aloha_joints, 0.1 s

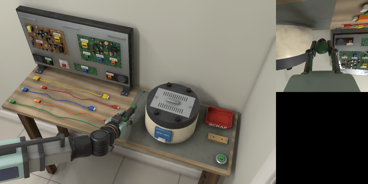R joints 47 76 27 68 71 -41 95, 629 -406 71, 92 -7 -39, 7 100 0, 32. Torso joints 544. Base. Camera -15 -709 986, 63 25 -73, 37 -93 0
[0.812, 1.327, 0.027, 0.068, 1.238, -0.715, 1.659, 0.34, 0.544, 0.000, 0.000, 0.000]

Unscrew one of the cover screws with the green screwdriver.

[0.813, 1.330, 0.027, 0.067, 1.237, -0.717, 1.662, 0.00, 0.570, 0.000, 0.000, 0.000]
